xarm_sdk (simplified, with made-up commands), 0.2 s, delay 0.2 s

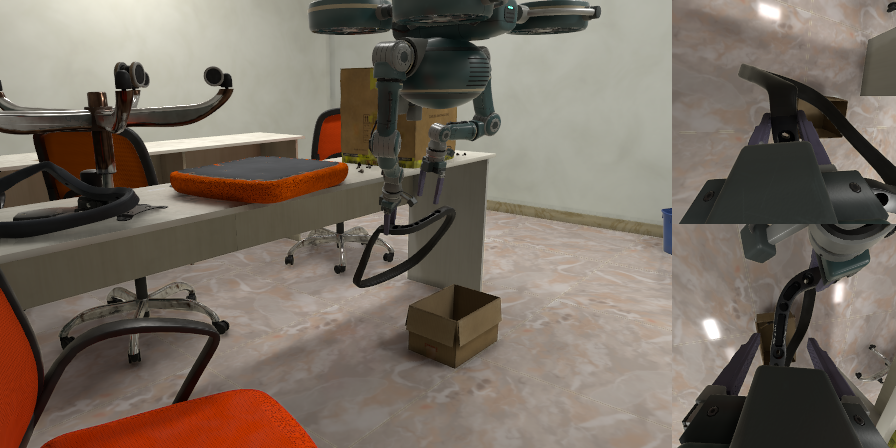R 117 -104 694, 20 -2 -98, 97 -11 20, 70. L 215 -14 577, 31 -26 -92, 22 -92 34, 36. Camera -1031 1351 1075, 72 -64 -25, -67 -74 -1
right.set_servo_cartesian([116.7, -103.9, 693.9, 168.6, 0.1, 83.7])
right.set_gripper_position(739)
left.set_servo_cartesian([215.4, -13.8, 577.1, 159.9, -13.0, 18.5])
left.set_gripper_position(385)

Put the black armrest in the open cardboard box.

right.set_servo_cartesian([116.5, -104.0, 693.9, 168.6, 0.2, 83.7])
left.set_servo_cartesian([216.7, -16.2, 583.1, 150.1, -10.8, 22.9])
left.set_gripper_position(287)
